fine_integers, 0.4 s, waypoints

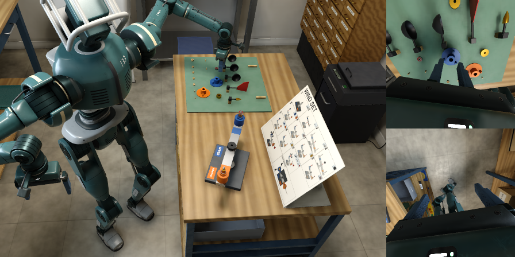R 257 -386 265, 0 -1 -100, -62 -78 1, 110. L 157 642 112, 1 0 -100, 36 -93 0, 33. Base. Camera 931 -548 1182, -42 53 -74, 76 65 4
25737,-38647,26471,29591,-10343,68,11000,15706,64206,11197,-30886,-5689,-228,3268,0,0,0

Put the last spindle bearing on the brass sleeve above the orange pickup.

25742,-38641,26485,29585,-10343,77,11000,6890,72296,5151,-30823,-5701,-165,3268,-6,10,0
